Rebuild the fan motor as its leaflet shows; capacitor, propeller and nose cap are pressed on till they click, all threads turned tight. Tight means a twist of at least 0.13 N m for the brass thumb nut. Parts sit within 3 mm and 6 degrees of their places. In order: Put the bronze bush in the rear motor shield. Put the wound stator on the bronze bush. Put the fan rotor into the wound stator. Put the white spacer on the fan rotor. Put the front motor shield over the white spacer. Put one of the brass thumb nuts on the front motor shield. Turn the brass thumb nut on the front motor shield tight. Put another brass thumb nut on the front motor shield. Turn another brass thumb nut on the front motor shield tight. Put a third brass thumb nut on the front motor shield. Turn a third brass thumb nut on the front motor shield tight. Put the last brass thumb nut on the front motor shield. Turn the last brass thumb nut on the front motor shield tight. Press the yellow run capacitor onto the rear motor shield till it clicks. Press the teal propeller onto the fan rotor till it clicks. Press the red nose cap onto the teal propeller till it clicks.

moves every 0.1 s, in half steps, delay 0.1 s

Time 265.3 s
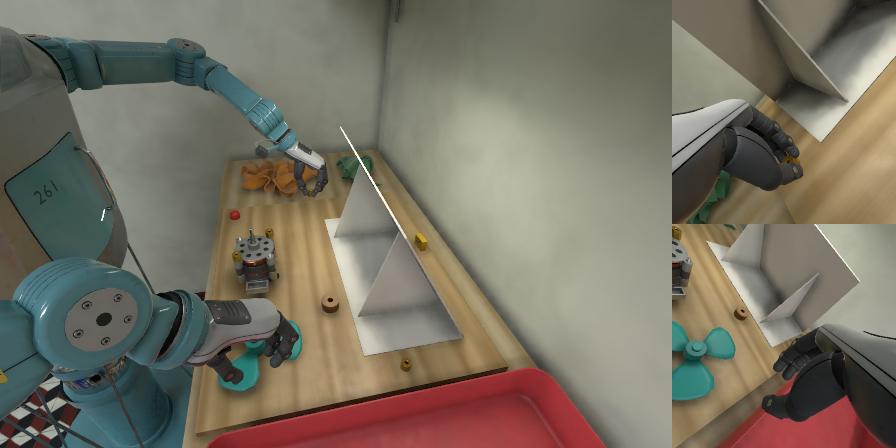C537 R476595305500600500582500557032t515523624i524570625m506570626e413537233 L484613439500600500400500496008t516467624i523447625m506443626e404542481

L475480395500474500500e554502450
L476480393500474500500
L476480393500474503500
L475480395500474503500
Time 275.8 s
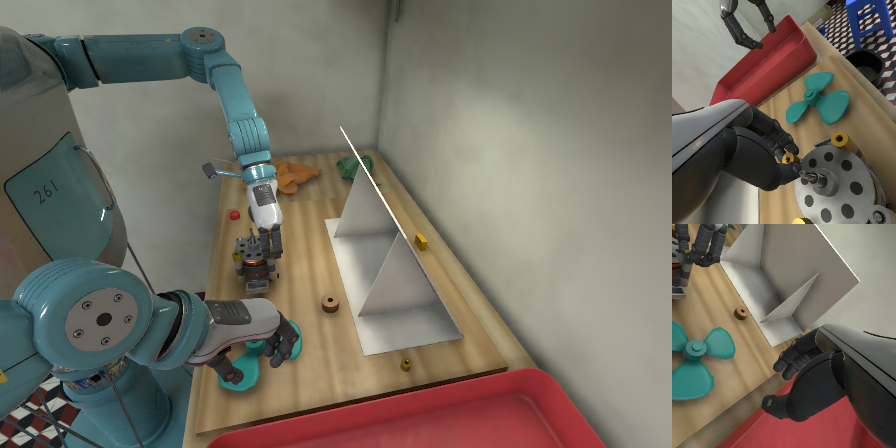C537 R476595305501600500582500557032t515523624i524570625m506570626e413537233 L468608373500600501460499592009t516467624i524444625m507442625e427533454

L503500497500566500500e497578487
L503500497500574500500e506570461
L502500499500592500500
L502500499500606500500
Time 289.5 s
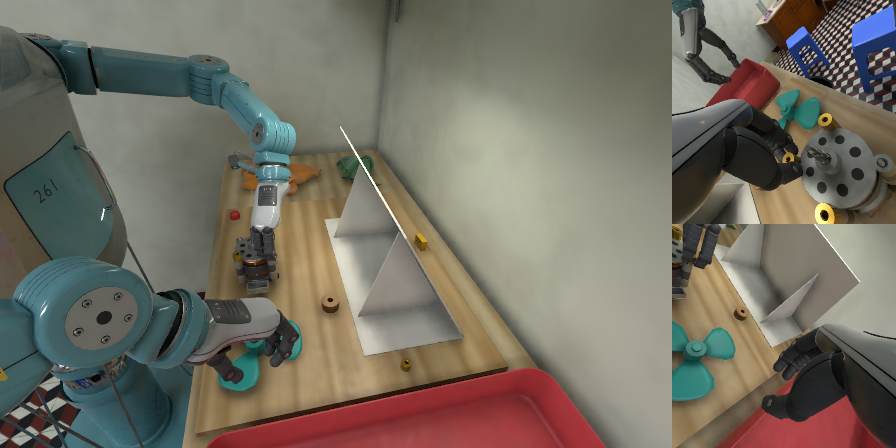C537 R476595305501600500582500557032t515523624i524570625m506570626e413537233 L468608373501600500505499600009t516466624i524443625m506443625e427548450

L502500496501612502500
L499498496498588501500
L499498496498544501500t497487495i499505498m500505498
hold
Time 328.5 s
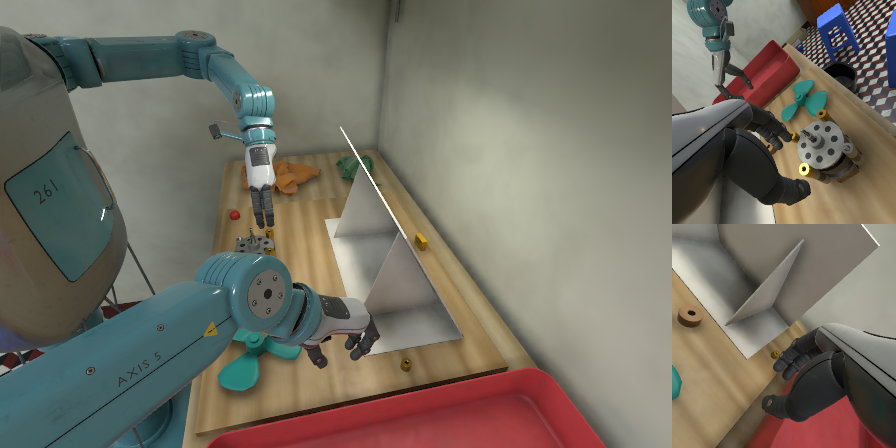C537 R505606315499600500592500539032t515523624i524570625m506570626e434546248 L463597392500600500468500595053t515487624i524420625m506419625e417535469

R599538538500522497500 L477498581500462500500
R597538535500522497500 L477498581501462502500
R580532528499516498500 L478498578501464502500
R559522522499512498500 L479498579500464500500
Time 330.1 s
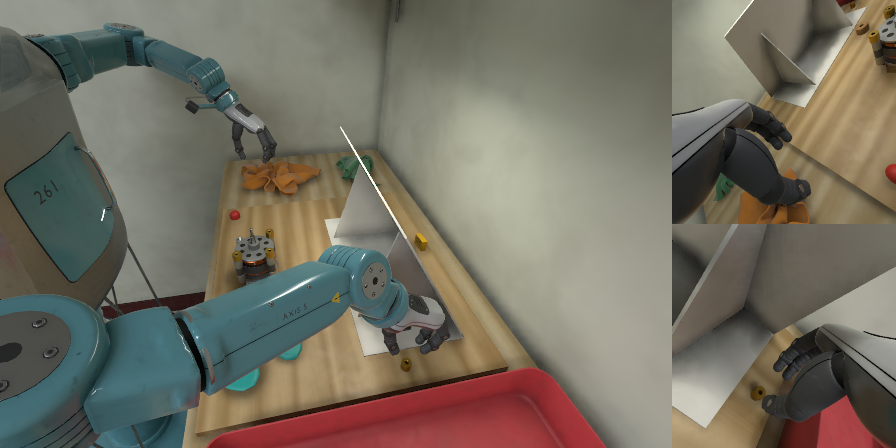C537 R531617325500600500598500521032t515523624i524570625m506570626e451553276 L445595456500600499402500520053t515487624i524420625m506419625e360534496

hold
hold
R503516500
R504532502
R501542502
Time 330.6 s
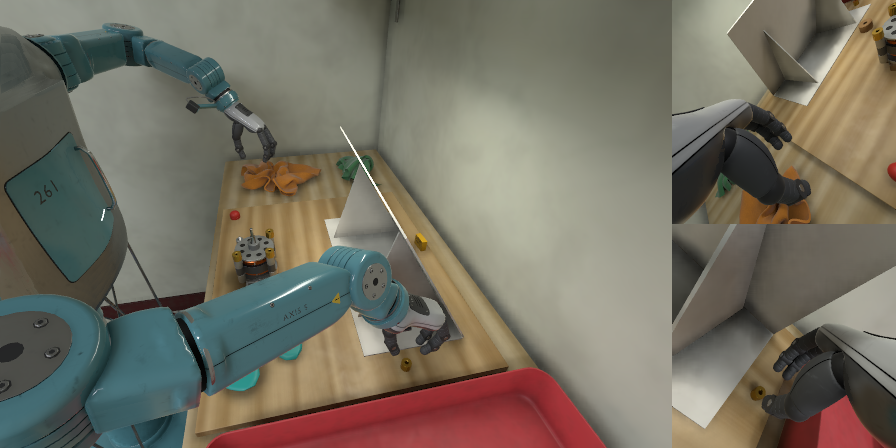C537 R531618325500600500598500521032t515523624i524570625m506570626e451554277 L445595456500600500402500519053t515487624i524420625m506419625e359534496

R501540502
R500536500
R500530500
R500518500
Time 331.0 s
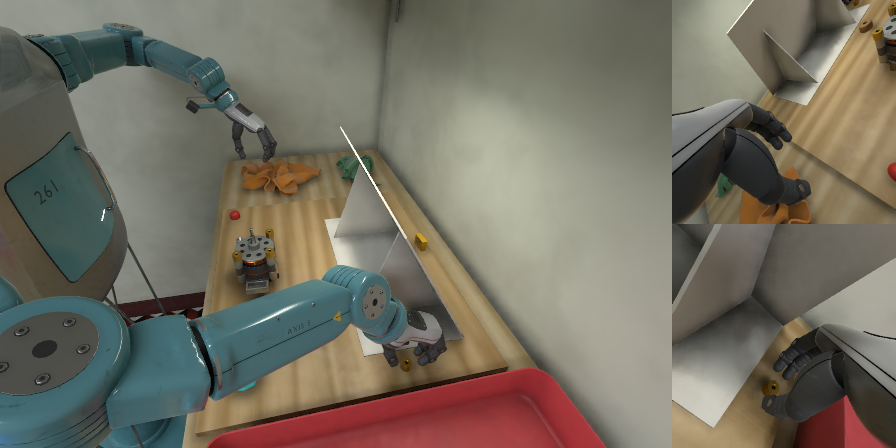C537 R532626325500600500598500520032t515523624i524570625m506570626e451558280 L445595456500600500402500519053t515487624i524420625m506419625e359534496

hold
R500500500
hold
Rt500503500i500498500m500497500
Rt500505500i500496500m500495500
Rt500505500i500496500m500495500
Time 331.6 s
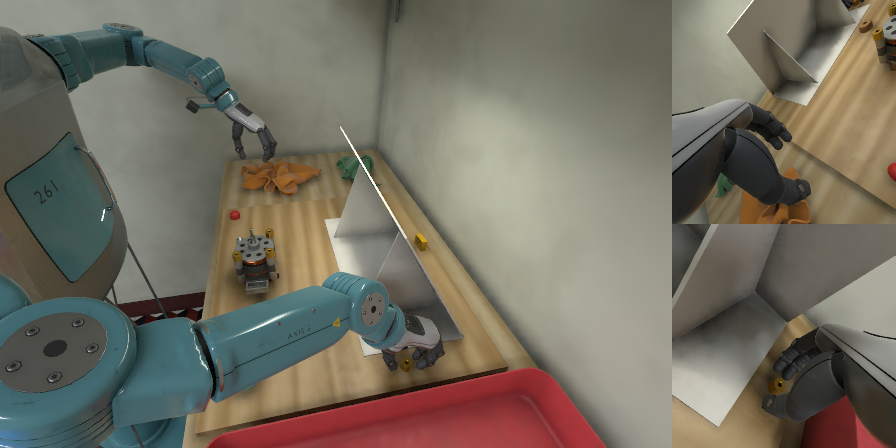C537 R532629326500600500598500521030t515525624i524569625m506569626e451559281 L445595456500600500402500519053t515487624i524420625m506419625e359534496

Rt500505500i500495500m500494500
Rt500505500i500495500m500494500
Rt500504500i500495500m500494500
Rt500505500i500495500m500494500
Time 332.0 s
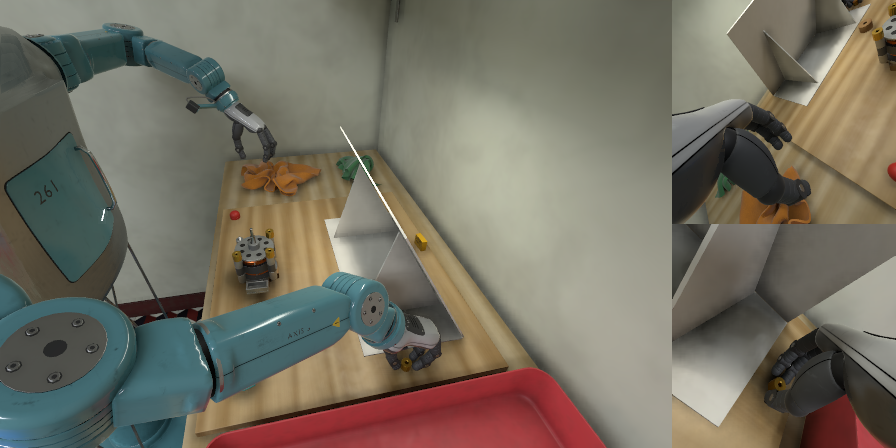C537 R532629326500600500598500521017t515531625i524563625m506562626e451559281 L445595456500600500402500519053t515487624i524420625m506419625e359534496

Rt500505500i500495500m500494500
Rt499500500i500495500m500500499
Ri500495500
Rt500499499i500495500
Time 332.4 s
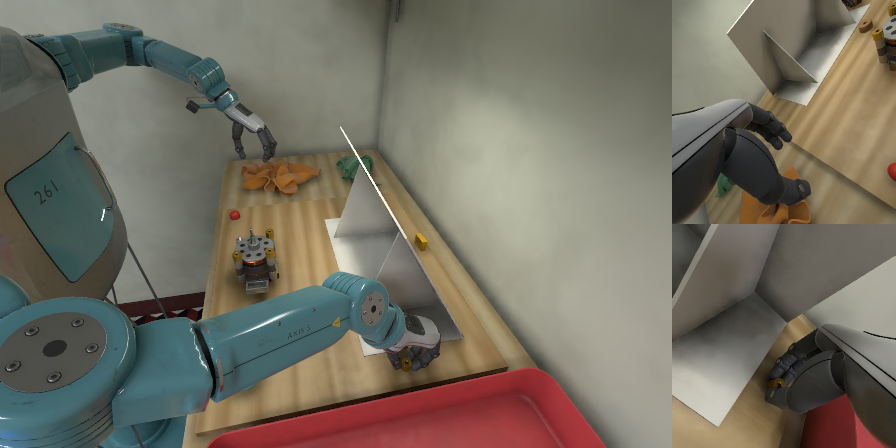C537 R532629326500600500598500521012t515532625i524558626m506560626e451559281 L445595456500600500402500519053t515487624i524420625m506419625e359534496

Rt500506498i499499499m500496499
Rt501512497i499498498m500494498
Ri499499499m500495499
R500496500i499497499m500495498
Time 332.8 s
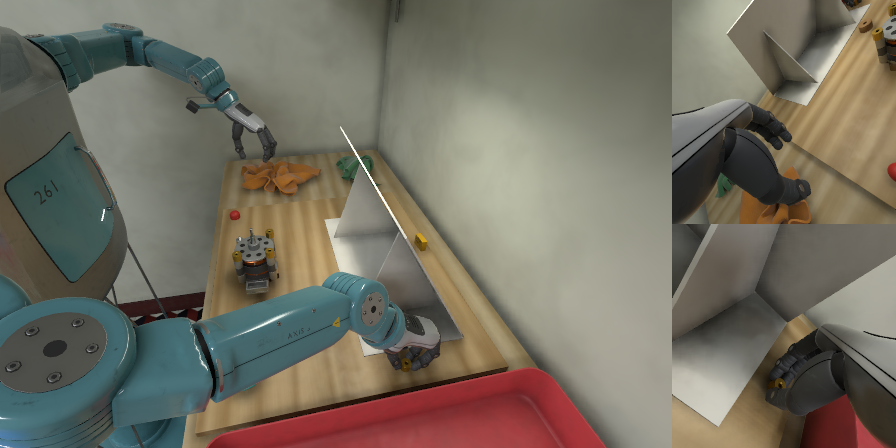C537 R532629326500600500598500520010t515533624i524556625m506559625e451559280 L445595456500600500402500519053t515487624i524420625m506419625e359534496

R500474500t501511497i499496499m500494498
R497450500500498500500
R486432496500494500500m499493497
R471428494500490500500
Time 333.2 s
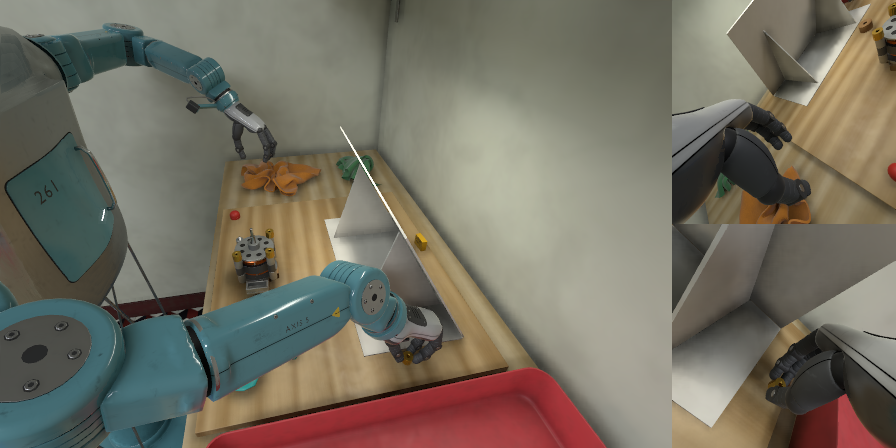C537 R531622326500600500598500522010t516534624i524557625m507559626e451557278 L445595456500600500402500519053t515487624i524420625m506419625e359534496

R448434489501482502500t501511497i499495498m499492497e479464433
R426446485501476502500t501513496e468466424
R409460481500470500500i499494498m500492496e456474419
R401472480500466500500i499495498e450478421
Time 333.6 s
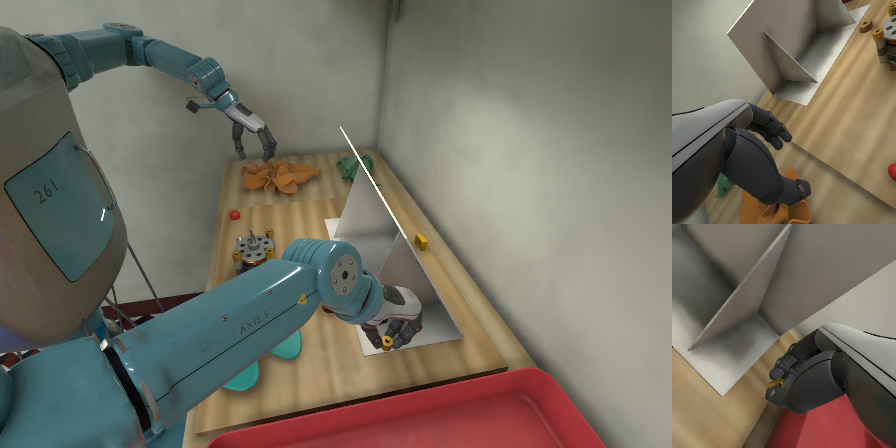C537 R519608323501600500594499535009t516534624i524556625m506559626e446550265 L445595456500600500402500520053t515487624i524420625m506419625e359534496

R396478482500466503500t500513496m500492496
R396478484500464503500
R399478500500462503500
R406480521500462503500
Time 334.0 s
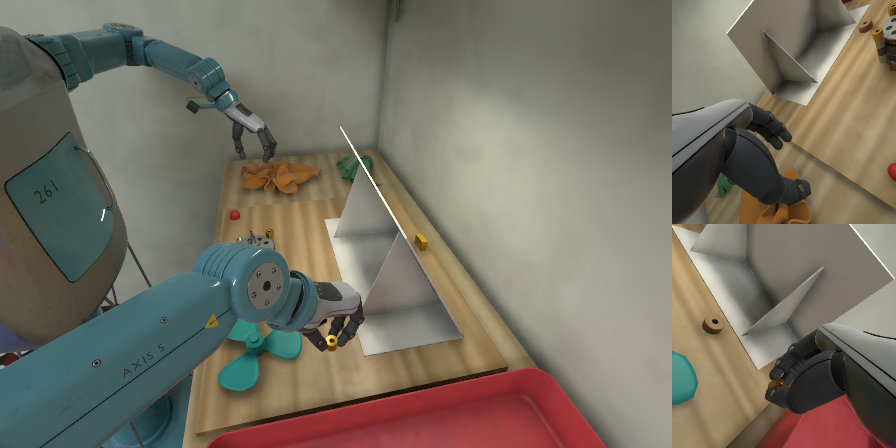C537 R497603319501600500582499558009t516534624i524556625m506558625e435546249 L445595456500600500402500520053t515487624i524420625m506419625e359534496

R419482547500462503500 L500500500
R429484567501462502500
R438486584501464502500
R444486591500466503500e543502540
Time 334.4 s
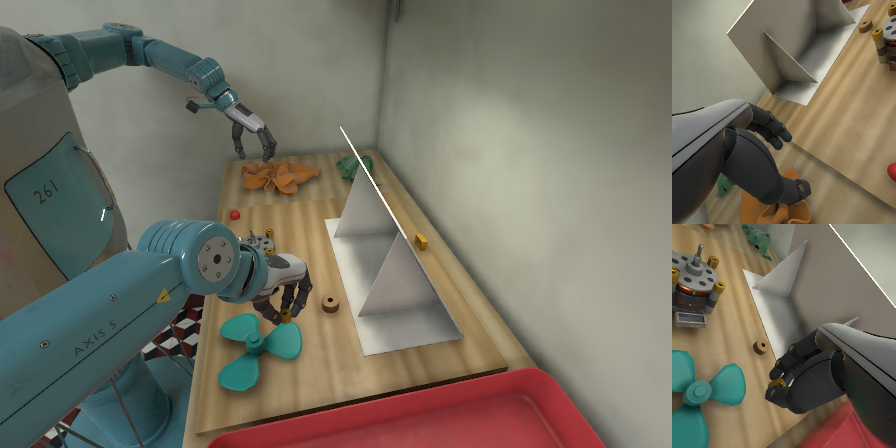C537 R480599330501600500563500578009t516534624i524556625m506558625e432544246 L445595456500600500402500519053t515487624i524420625m506419625e359534496

R448486596500464503500e549500550
R450486594500464500500
R448486593500466500500
R448488593501466502500
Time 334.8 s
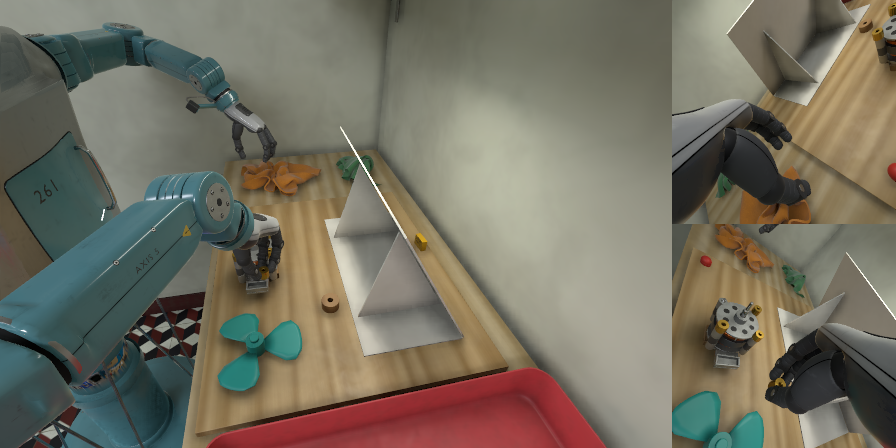C537 R469596350501600500540500592009t516534624i524556625m506558625e442545256 L445595456500600500402500519053t515487624i524420625m506419625e359534496

R450486594501466502500
R450486594500466500500t499513496i499496499
R447488594500466500500e538496586
R448492590501468502500e532496586
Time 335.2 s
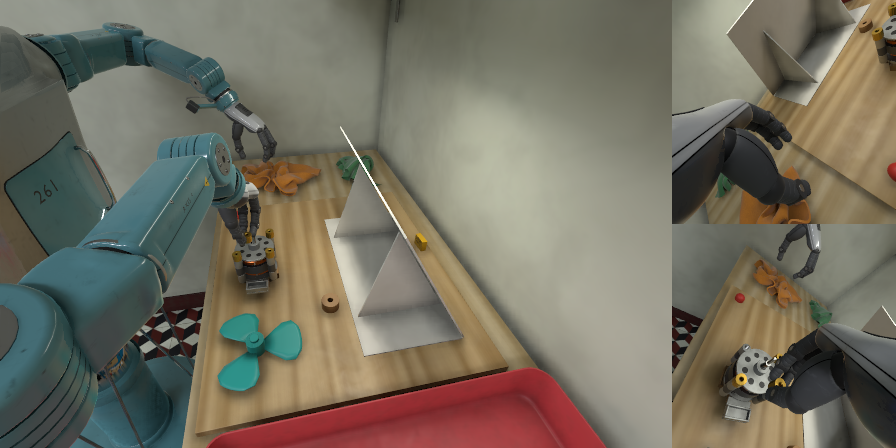C537 R458594371500600499516501599009t516534624i524556625m506559625e451547272 L445595456500600500402500519053t515487624i524420625m506419625e359534496

R456512578503472500500
R466536561502476499500
R481548536500486500500
R491546514500494500500
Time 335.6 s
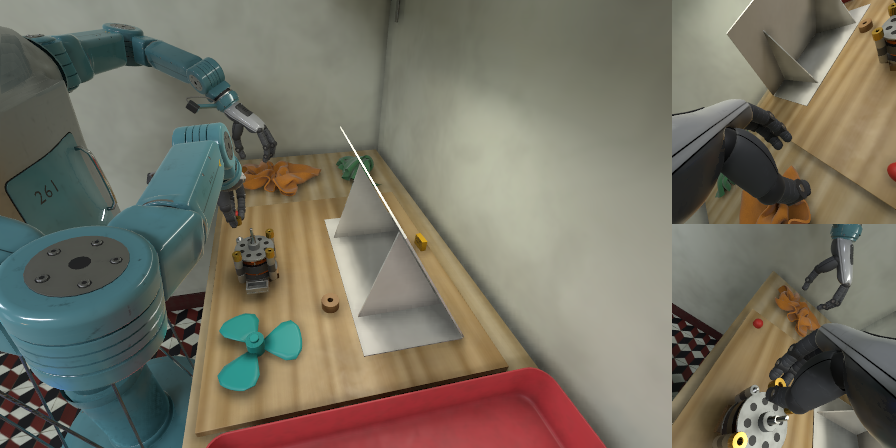C537 R449598386500600500496501600009t516534624i524556625m506559625e456549289 L445595456500600500402500519053t515487624i524420625m506419625e359534496

R497530503
hold
hold
hold
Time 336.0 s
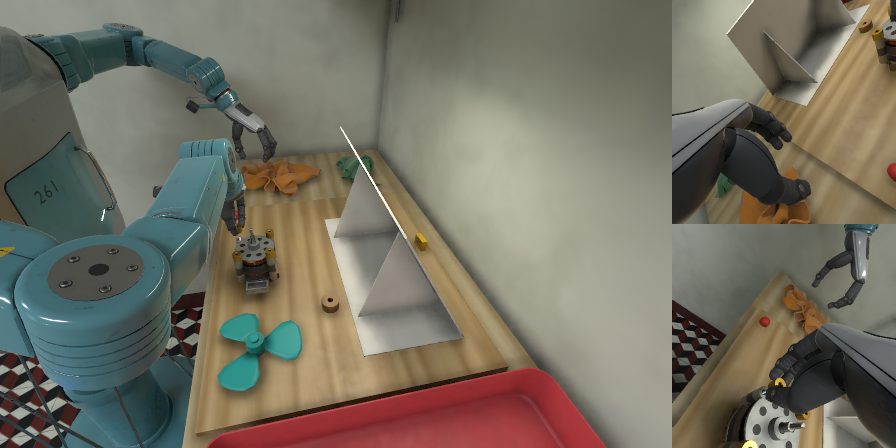C537 R448603387500600500495500600009t516534624i524556625m506559625e455552291 L445595456500600500402500519053t515487624i524420625m506419625e359534496

hold
hold
R502500499
hold
hold
Rt498513496m499491496
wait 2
R500508500
R497516500
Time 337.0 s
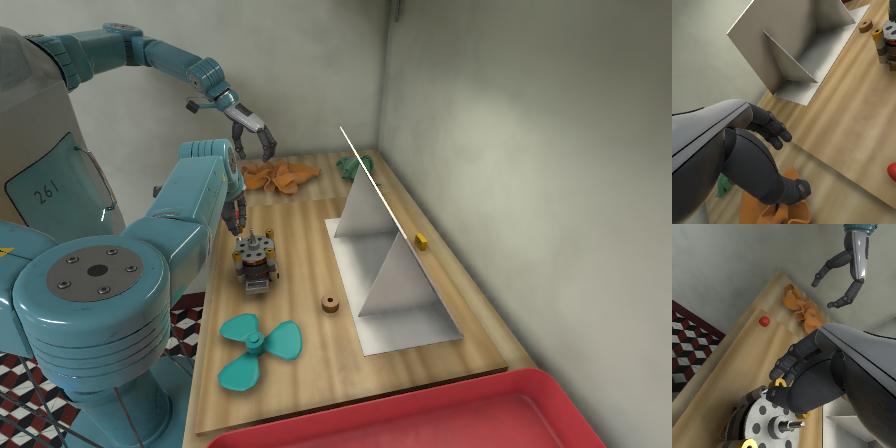C537 R449603386500600500495500600009t515534624i523556625m506559625e455552291 L445595456500600500402500519053t515487624i524420625m506419625e359534496

R497516500
R498514501
R498512501
R500512500
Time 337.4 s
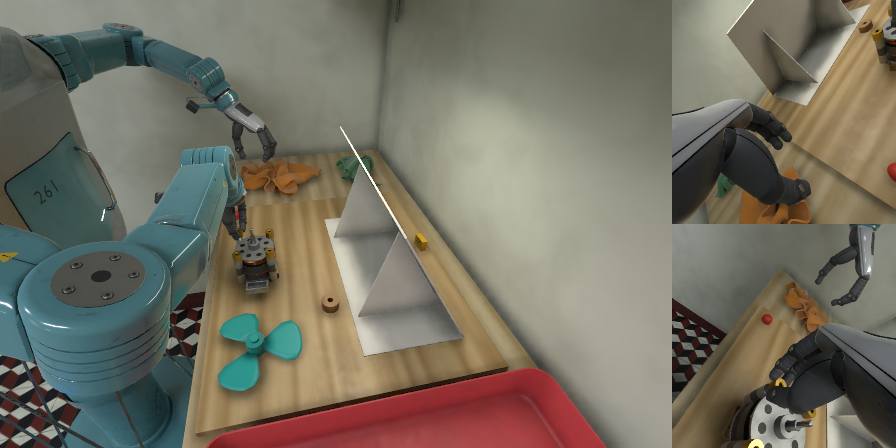C537 R448606386500600500495500600008t515534624i523555625m505559625e455554291 L445595456500600500402500519053t515487624i524420625m506419625e359534496

hold
R500502500
hold
hold
R500502500500536500500
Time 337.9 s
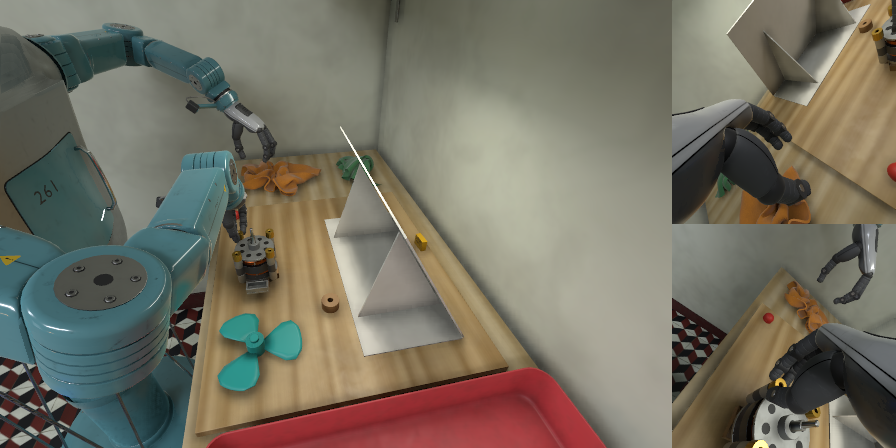C537 R448608387500600500495500600008t515534624i523555625m505559625e455555291 L445595456500600500402500519053t515487624i524420625m506419625e359534496

R500502500500574500500
R500502500500590500500
R500502500500592500500i500497499m500490495
R500502500500592500500
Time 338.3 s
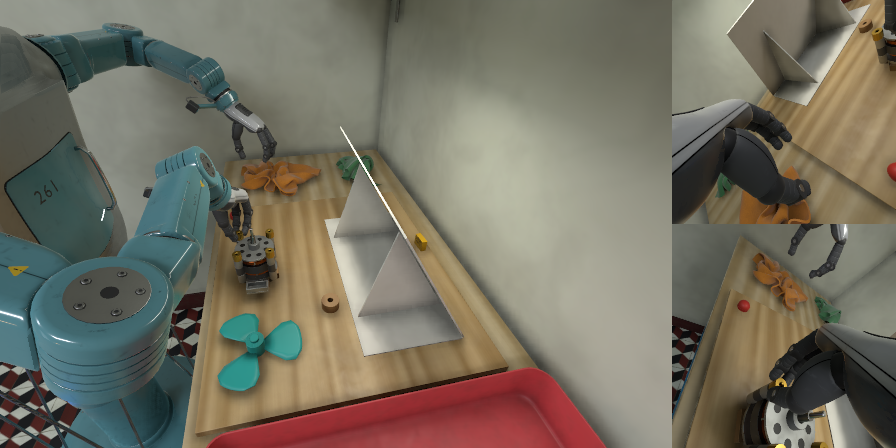C537 R448608387500600500537500593008t514534624i523555625m505559625e453560292 L445595456500600500402500519053t515487624i524420625m506419625e359534496

R500502500500590500500
R502502499500590500500e482534574
R502502499499592498500
R502502499499590498500e477522583
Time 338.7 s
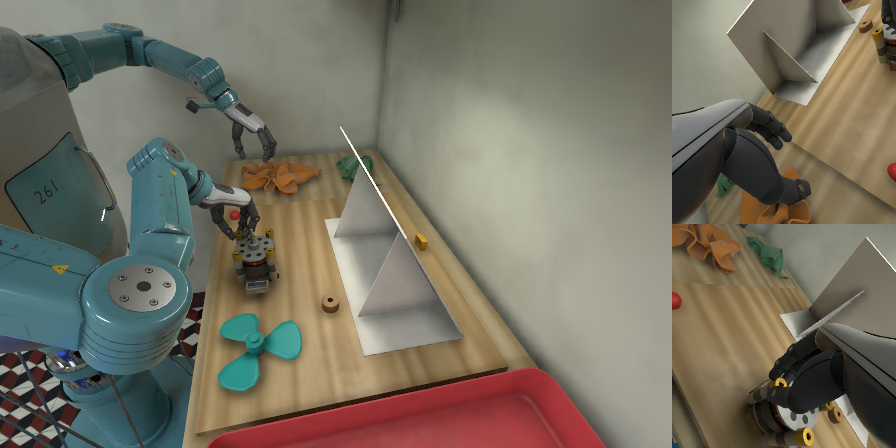C537 R448608387499600501586500551008t514534624i524555625m506559625e450569304 L445595456500600500402500519053t515487624i524420625m506419625e359534496

R499502498498582501500e496484578
R499500498498554501500e508466552
R499500498499522498500
hold
